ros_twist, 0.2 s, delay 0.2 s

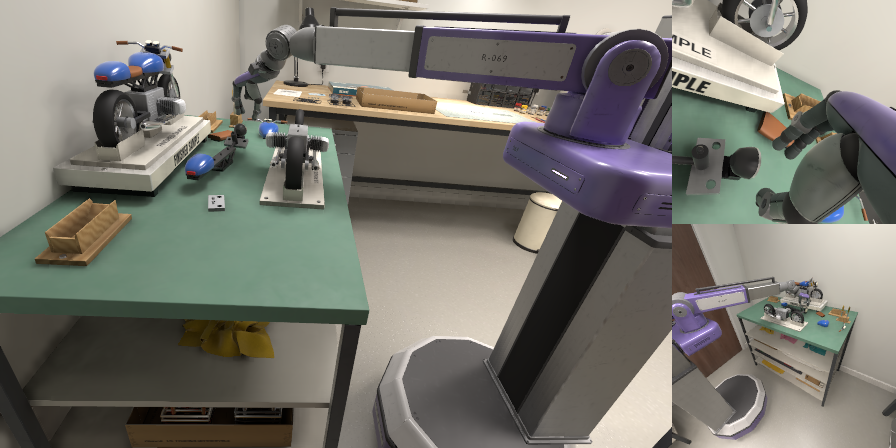R 765 -379 976, 1 -14 -99, 81 -58 9, 39, tips 15 18 122, 23 72 123, 6 72 123, -9 31 78, -18 32 70. Base. Camera 603 656 1201, -11 -87 -48, -99 7 11

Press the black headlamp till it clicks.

twist: {linear: {x: 0.011, y: 0.001, z: 0.001}, angular: {x: 0.07, y: -0.11, z: -0.92}}
gripper: {position: 0.025}
thumb: {thumb_x: 0.000, thumb_y: 0.013, thumb_z: 0.000}
index: {index_x: 0.000, index_y: -0.015, index_z: 0.000}
middle: {middle_x: 0.000, middle_y: -0.015, middle_z: 0.000}
ring: {ring_x: 0.000, ring_y: 0.000, ring_z: 0.000}
little: {little_x: 0.000, little_y: 0.000, little_z: 0.000}
cmd_vel: {linear: {x: 0.000, y: 0.000}, angular: {z: 0.00}}
